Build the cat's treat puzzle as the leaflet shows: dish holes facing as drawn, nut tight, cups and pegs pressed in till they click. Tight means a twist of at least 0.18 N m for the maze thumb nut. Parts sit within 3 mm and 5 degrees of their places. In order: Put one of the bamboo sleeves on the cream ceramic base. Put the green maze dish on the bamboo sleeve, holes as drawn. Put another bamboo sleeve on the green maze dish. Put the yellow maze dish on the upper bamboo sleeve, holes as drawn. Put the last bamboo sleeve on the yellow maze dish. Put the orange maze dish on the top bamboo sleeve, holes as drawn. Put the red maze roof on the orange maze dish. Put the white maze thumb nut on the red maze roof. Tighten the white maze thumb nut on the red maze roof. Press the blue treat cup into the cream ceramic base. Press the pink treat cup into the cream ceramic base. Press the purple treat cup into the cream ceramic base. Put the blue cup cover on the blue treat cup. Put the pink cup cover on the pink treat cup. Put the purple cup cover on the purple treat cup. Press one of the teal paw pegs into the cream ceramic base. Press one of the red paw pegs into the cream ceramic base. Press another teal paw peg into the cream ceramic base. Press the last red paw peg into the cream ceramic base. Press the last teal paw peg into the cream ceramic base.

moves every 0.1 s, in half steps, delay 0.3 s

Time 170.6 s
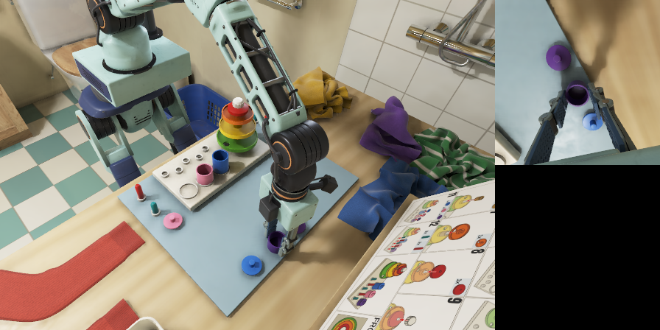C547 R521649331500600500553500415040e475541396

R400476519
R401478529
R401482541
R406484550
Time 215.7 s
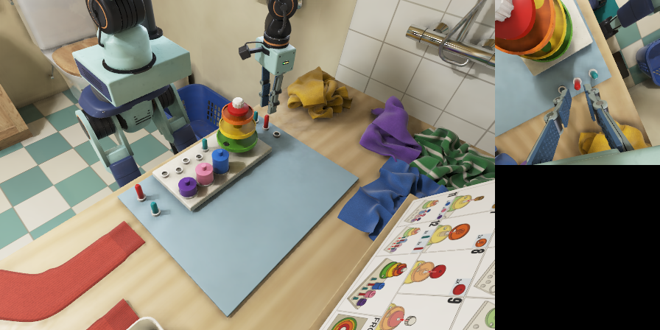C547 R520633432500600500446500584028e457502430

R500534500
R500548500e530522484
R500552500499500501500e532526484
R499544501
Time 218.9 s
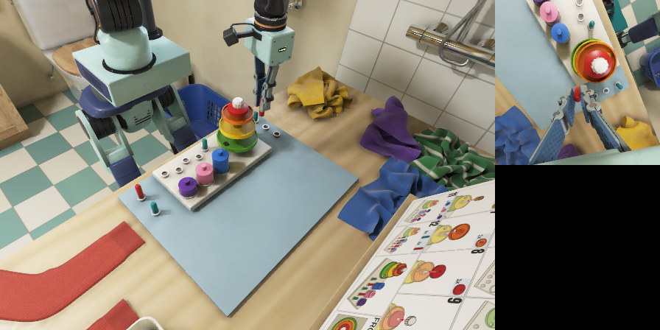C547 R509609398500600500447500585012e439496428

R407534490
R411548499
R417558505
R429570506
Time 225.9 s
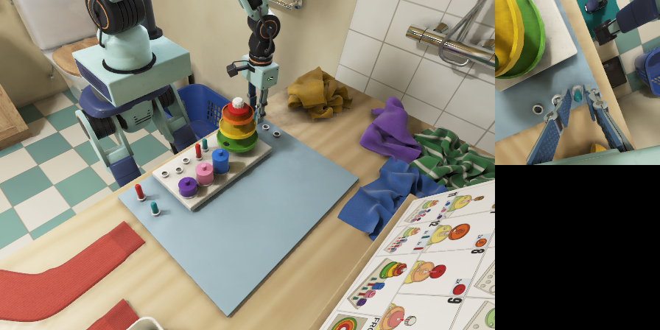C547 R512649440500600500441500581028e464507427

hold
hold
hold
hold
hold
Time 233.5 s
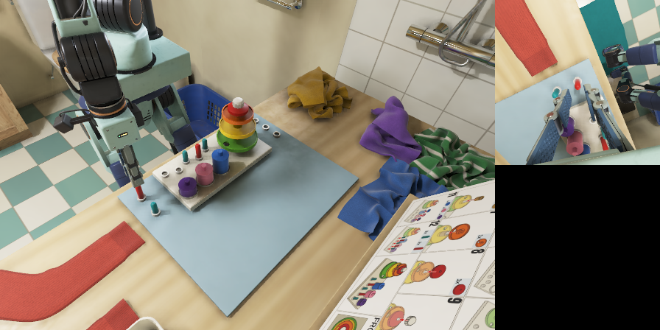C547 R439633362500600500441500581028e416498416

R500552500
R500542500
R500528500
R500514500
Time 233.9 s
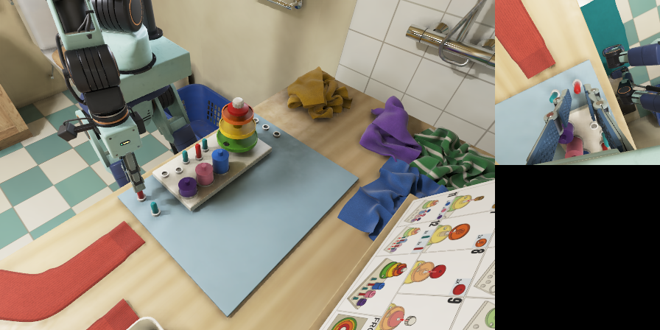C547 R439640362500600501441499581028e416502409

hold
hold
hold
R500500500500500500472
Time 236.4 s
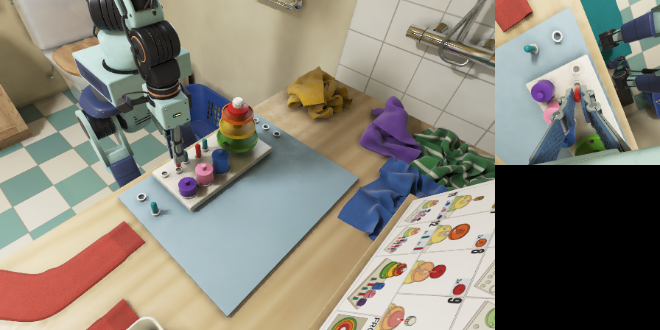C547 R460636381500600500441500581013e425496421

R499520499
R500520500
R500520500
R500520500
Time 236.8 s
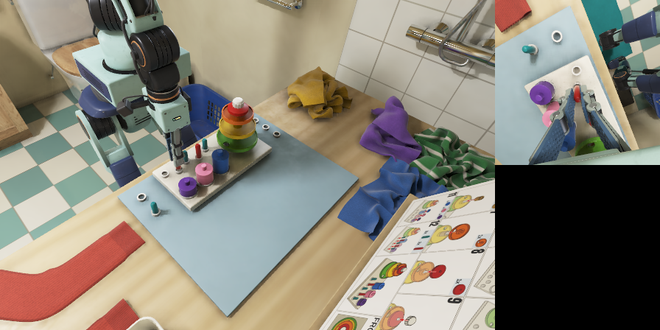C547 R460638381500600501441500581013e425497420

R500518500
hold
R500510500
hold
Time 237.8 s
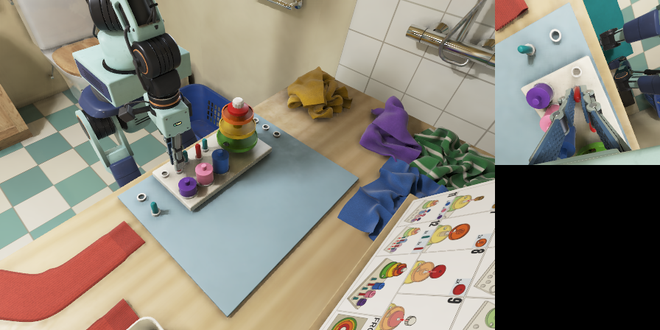C547 R460641381500600501441500581013e427498416

R501496499500500500515
hold
R500496500
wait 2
R500500500
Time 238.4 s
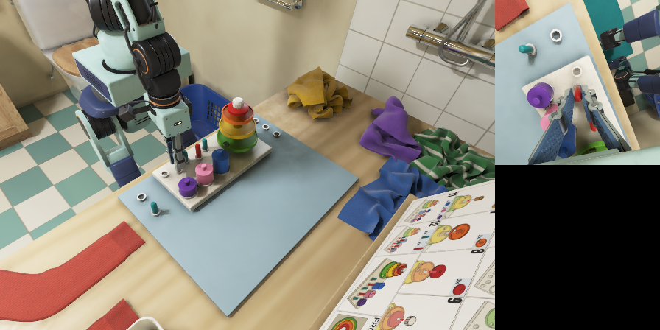C547 R460640381500600500441500581022e426498417

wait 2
R500490500
R500472500
R496454487
R488442466
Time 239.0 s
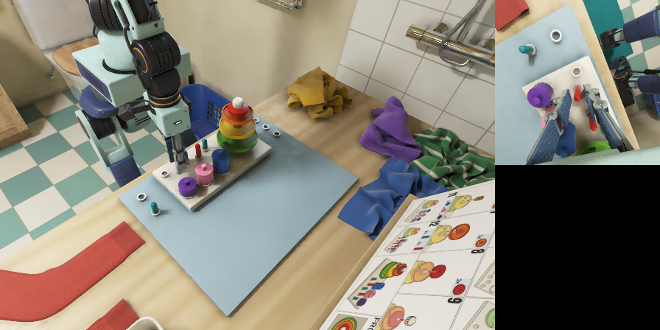C547 R460639381500600500441500581028e426498418

R480452441
R474478421500498500500
R469504408
R468522410
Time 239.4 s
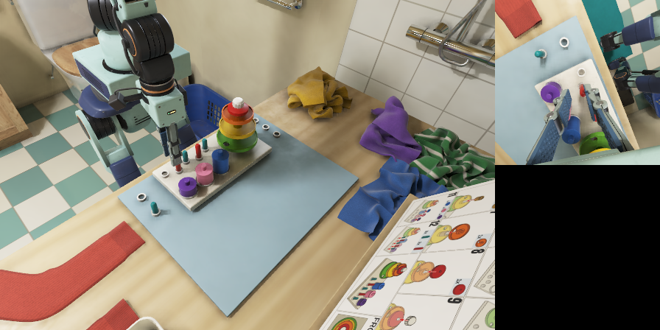C547 R458630376500600500441500581028e424495423

R474530427
R481534448
R490528470
R497514489
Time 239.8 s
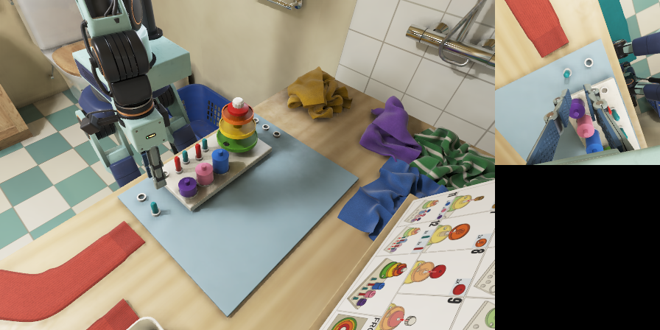C547 R452631357500600501441499581028e421500413

hold
R500500500
hold
R500508500
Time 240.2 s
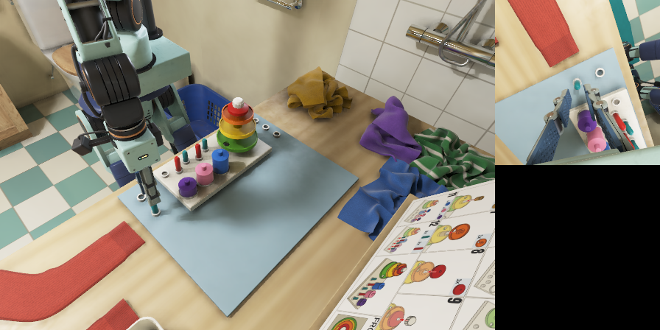C547 R450636352500600501441500581028e420504406

R500524500
R500542500
R500552500
R499548501
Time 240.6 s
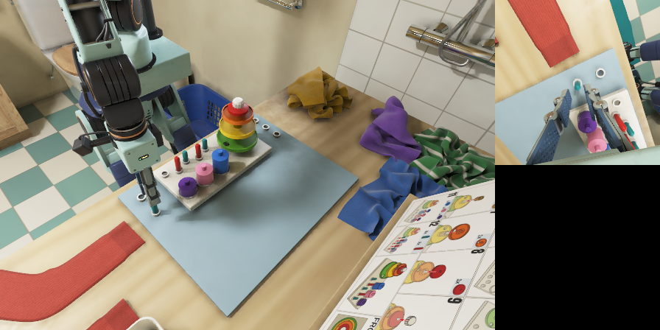C547 R450637352500600500441500581028e420504406

R500536500
R500520500
R499508499
hold
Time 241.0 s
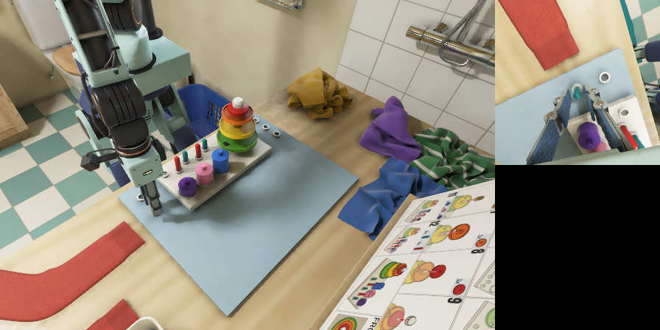C547 R450647352500600500441500581028e421509399

hold
hold
R500500500500500500472
hold
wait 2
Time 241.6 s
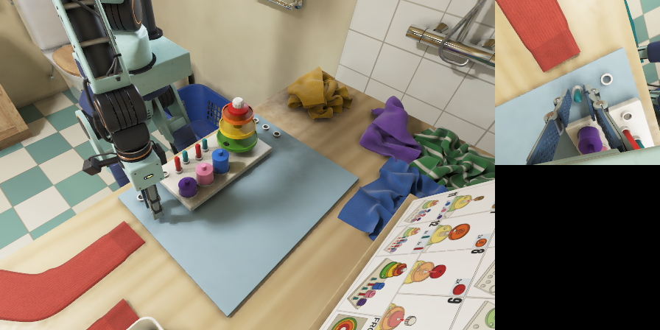C547 R450649351500600500441500581028e422510398

hold
hold
hold
hold
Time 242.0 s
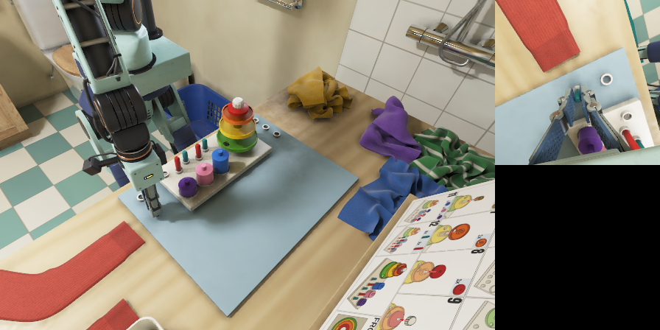C547 R450649351500600500441500580013e422510398

R500480503
R500460511
R503452542
R506456573
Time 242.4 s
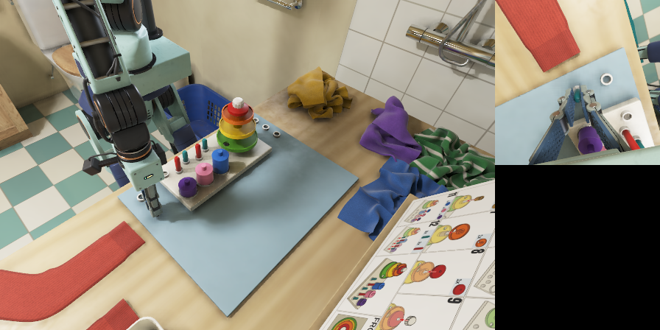C547 R450649351500600500441500580013e422510398

R507464590
R507476593
R505496578
R505514549
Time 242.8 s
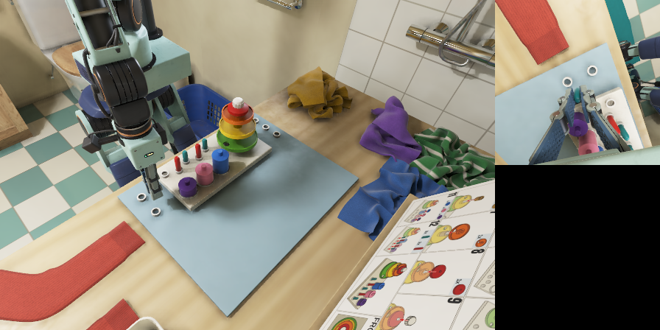C547 R450640360500600499441501581013e421502409

R503514523
hold
R499500501
hold
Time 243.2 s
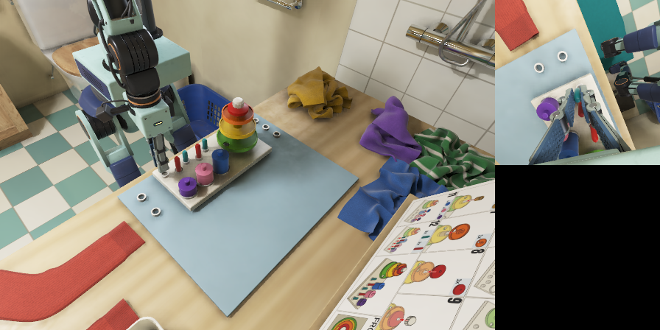C547 R451638376500600499441501580013e422497419

R500502500
R500510500
R499516499
R499520499
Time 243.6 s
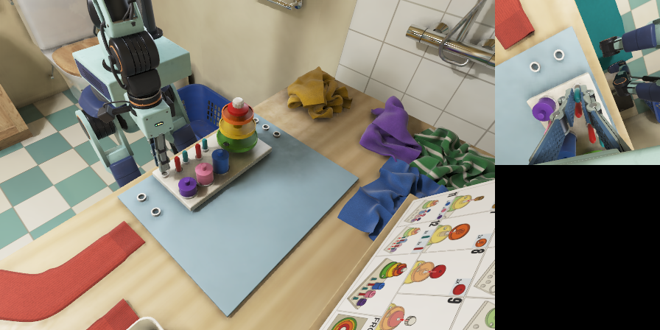C547 R451639377500600500441500581013e422497419

R499520499
R500520500
R499520499
R499518499
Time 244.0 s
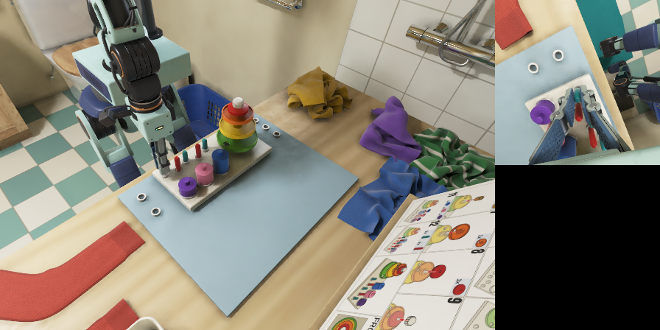C547 R451642377500600500441500580013e423498416

hold
hold
R499502499
R499496499
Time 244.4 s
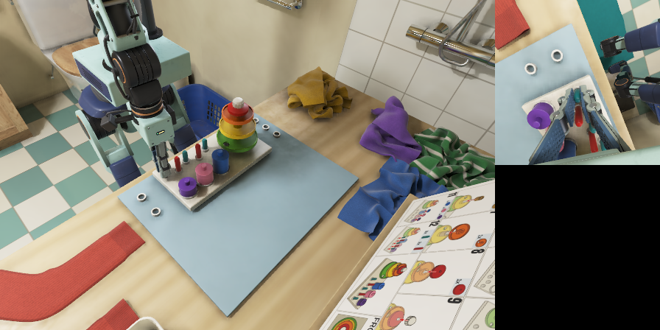C547 R451644377500600500441500580013e424500413

hold
R500496500
hold
hold
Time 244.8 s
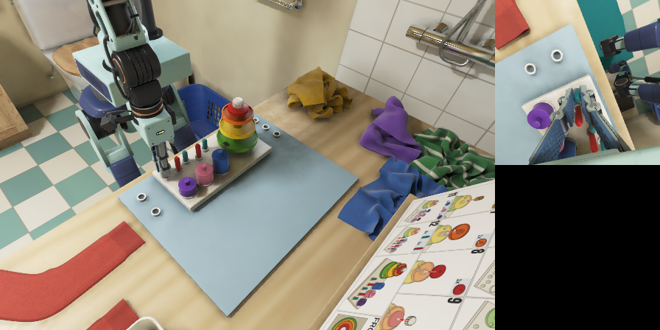C547 R451644377500600501441500580013e423500414

R499496499500500500515
hold
hold
hold
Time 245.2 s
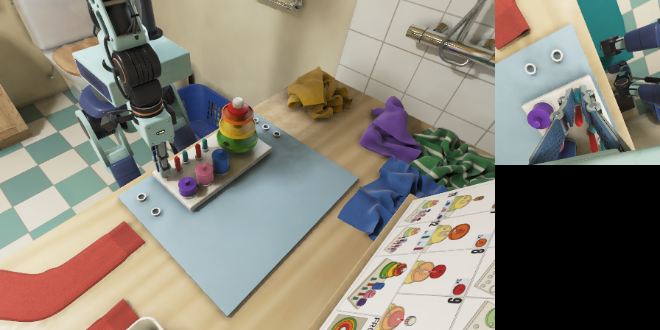C547 R451644377500600500441500580013e424499414

hold
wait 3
R500492500
R500478500
R500460500
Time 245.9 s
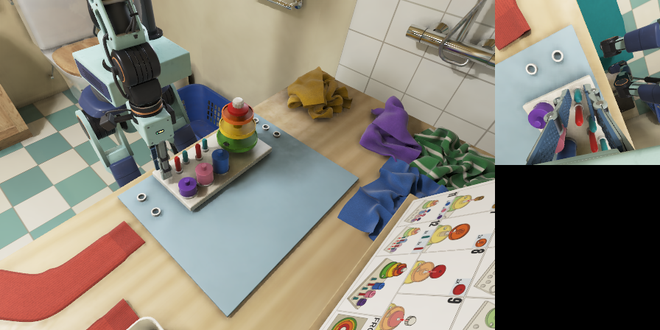C547 R451644377500600500441500581028e423499414

R500446500
R503444500
R500452500
R500468500
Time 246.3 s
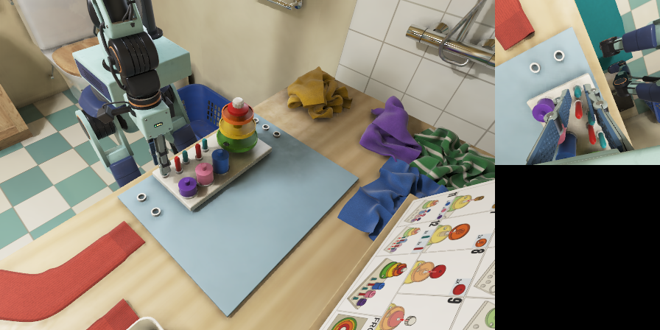C547 R451637377500600500441500581028e422497418

hold
hold
hold
R500500500
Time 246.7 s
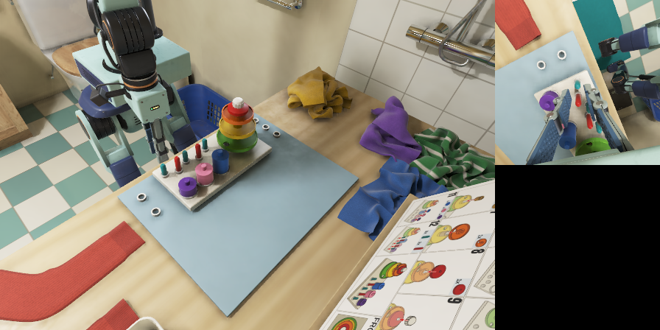C547 R451628377500600500441500581028e421494428

R499490496500500500540
R494476489500500500540
R490456479500500500540
R486438469500500500540
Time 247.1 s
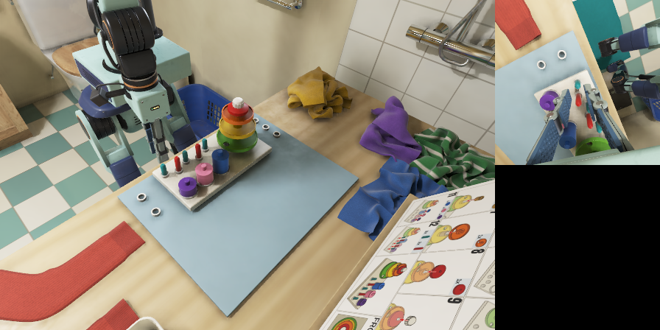C547 R451628377500600500441500581028e421494428

R484428465500500500540
R484426465500500500540
R487434468500500500540
R488448472500500500540
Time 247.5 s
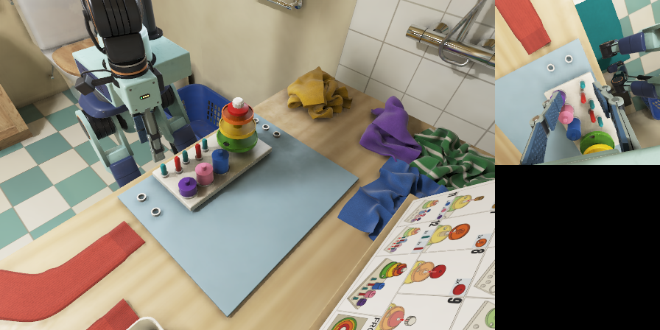C547 R449617372500600500441500581069e420492432

R491470483501500501534
R496488493
hold
hold
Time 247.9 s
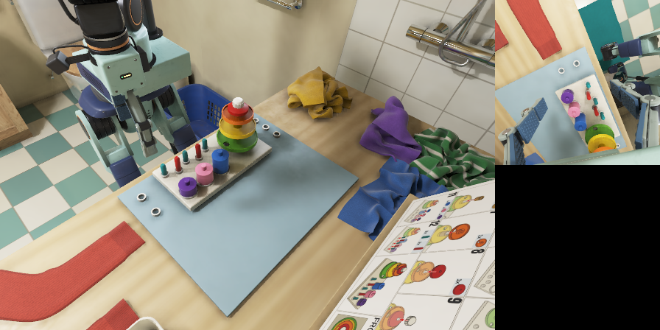C547 R446604365500600500441500581125e420491437

hold
hold
hold
hold
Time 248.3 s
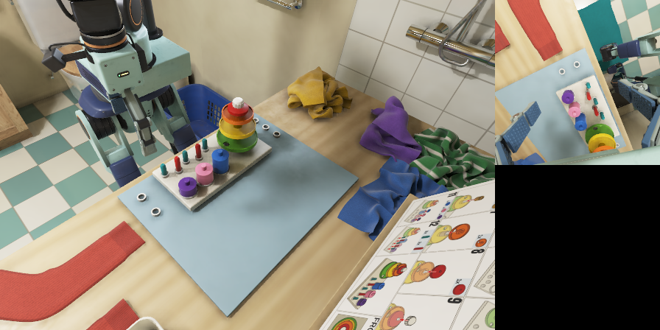C547 R446604365500600500441500581138e420491437

hold
hold
hold
hold
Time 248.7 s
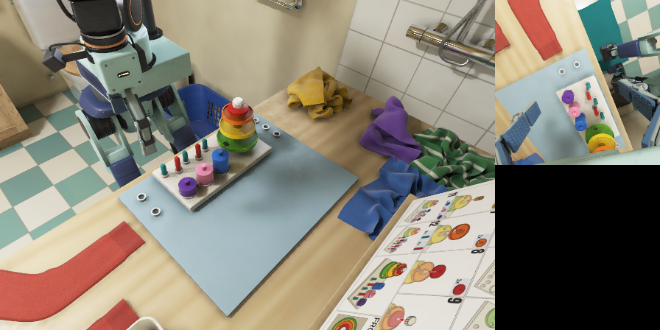C547 R446604365500600500441500581138e420491437

done
